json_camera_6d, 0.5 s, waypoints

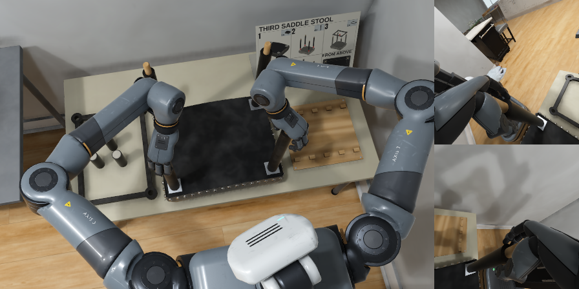R 206 -35 1168, -8 31 95, 84 53 -10, 47, tips 16 15 124, 26 78 125, 6 78 125, -15 78 121. L -157 32 1146, 3 24 97, 24 -95 22, 47, tips 16 -15 123, 26 -78 125, 6 -78 125, -15 -78 121. Base. Camera 1550, 0 -34 -94
{"right": {"position": [0.206, -0.035, 1.168], "rotation": [0.530, -0.791, 0.306, 0.844, 0.527, -0.097], "gripper": 0.047, "thumb": [0.016, 0.015, 0.124], "index": [0.026, 0.078, 0.125], "middle": [0.006, 0.078, 0.125], "ring": [-0.015, 0.078, 0.121]}, "left": {"position": [-0.157, 0.032, 1.146], "rotation": [-0.971, -0.224, 0.082, 0.237, -0.945, 0.224], "gripper": 0.047, "thumb": [0.016, -0.015, 0.123], "index": [0.026, -0.078, 0.125], "middle": [0.006, -0.078, 0.125], "ring": [-0.015, -0.078, 0.121]}, "base": [0.000, 0.000, 0.000]}

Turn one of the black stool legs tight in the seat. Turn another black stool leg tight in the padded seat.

{"right": {"position": [0.206, -0.035, 1.168], "rotation": [-0.574, -0.762, 0.298, 0.816, -0.504, 0.284], "gripper": 0.045, "thumb": [0.016, 0.016, 0.124], "index": [0.026, 0.077, 0.125], "middle": [0.006, 0.077, 0.125], "ring": [-0.015, 0.078, 0.121]}, "left": {"position": [-0.158, 0.035, 1.146], "rotation": [-0.597, 0.756, -0.268, -0.799, -0.592, 0.109], "gripper": 0.046, "thumb": [0.016, -0.016, 0.123], "index": [0.026, -0.078, 0.125], "middle": [0.006, -0.078, 0.125], "ring": [-0.015, -0.078, 0.121]}, "base": [0.000, 0.000, 0.000]}
